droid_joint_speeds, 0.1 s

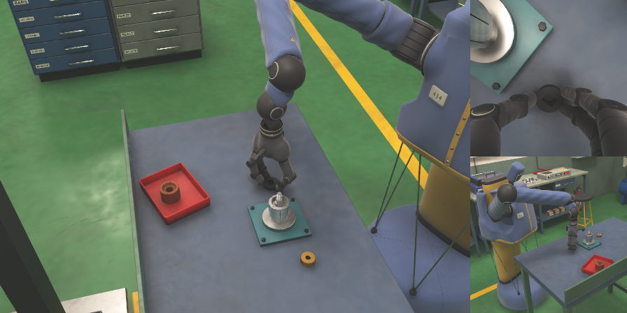R joints 127 31 -122 109 -69 26 -121, 725 -150 886, 0 0 -100, 27 -96 0, 36, tips 0 -30 176, 15 28 178, -15 28 178. Torso joints 466. Base. Camera 1359 667 1886, -40 -64 -66, -82 57 -5

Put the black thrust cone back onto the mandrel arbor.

[0.22, -0.05, -0.01, -0.08, -0.06, 0.24, -0.06, 0.86, 0.000, 0.000, 0.000, 0.000, -0.011, -0.007, 0.000, 0.000, 0.000, -0.001, 0.000, 0.000, 0.00]
